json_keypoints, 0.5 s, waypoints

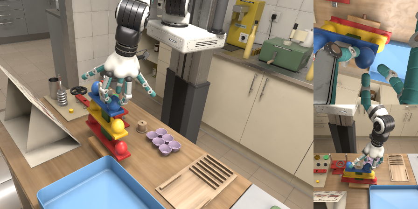R 593 411 288, 9 -17 -98, 59 80 -8, 46, tips 0 -31 147, 112 -36 130, 18 25 147, -18 26 147, -112 -37 130. Base. Camera 876 994 657, -52 -68 -52, -83 56 9
{"arm": {"points": [582.6, 431.4, 405.9, 573.7, 385.0, 290.8, 613.1, 438.0, 285.4], "thumb": [0.0, -30.9, 147.0], "index": [111.8, -36.1, 130.3], "middle": [18.4, 24.9, 146.8], "ring": [-18.4, 25.5, 147.1], "little": [-112.3, -36.8, 129.5]}, "base": [0.0, 0.0, 0.000]}

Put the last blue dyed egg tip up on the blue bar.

{"arm": {"points": [487.3, 443.8, 446.3, 479.1, 396.9, 331.3, 517.7, 450.7, 325.8], "thumb": [0.0, -31.5, 147.0], "index": [113.3, -36.6, 128.5], "middle": [18.5, 25.0, 146.8], "ring": [-18.4, 25.7, 147.1], "little": [-112.1, -36.4, 129.6]}, "base": [-0.2, 0.1, 0.000]}
